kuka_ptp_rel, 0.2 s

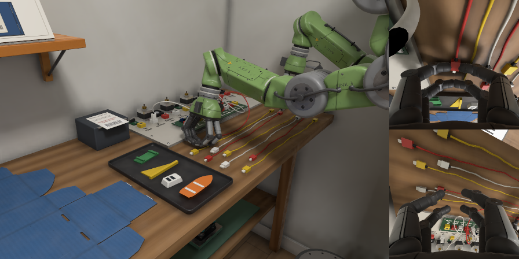R joints 3 -44 79 85 69 -150 -47, 403 -183 88, 12 12 -99, -34 94 7, 30, tips 19 -24 142, 18 21 146, -18 20 146, -18 -15 145. L joints -8 -19 74 44 28 -128 52, 488 217 4, -1 31 -95, -100 -3 0, 10, tips 18 14 130, 18 -12 130, -18 -6 131, -18 5 131. Torso joints 646. Base. Camera -28 831 416, 60 -69 -41, -75 -66 1

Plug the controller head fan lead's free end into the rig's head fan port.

R: PTP_REL {A1 -0.19, A2 0.06, A3 0.20, A4 -0.22, A5 0.02, A6 -0.05, A7 0.23}
R: GRIP(37.7)
R: SET_thumb({thumb_x 0.0, thumb_y -3.1, thumb_z 1.6})
L: PTP_REL {A1 0.01, A2 -0.06, A3 0.17, A4 0.00, A5 0.10, A6 -0.18, A7 0.06}
L: GRIP(0.0)
